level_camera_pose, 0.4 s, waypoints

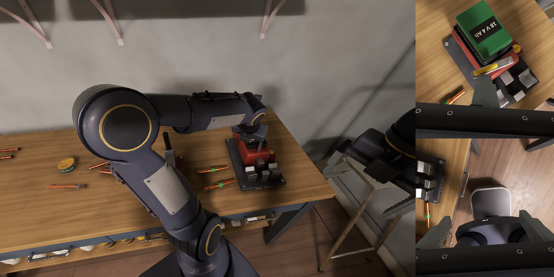R 315 319 174, 0 100 0, 54 0 -84, 110. L 161 445 450, 24 88 40, 86 0 -51, 0. Camera 641, 0 70 71, 100 0 0
R579580294500600500554500416110 L540611362524588540586500449000

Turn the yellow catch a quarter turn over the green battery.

L543611372524588541586500450001
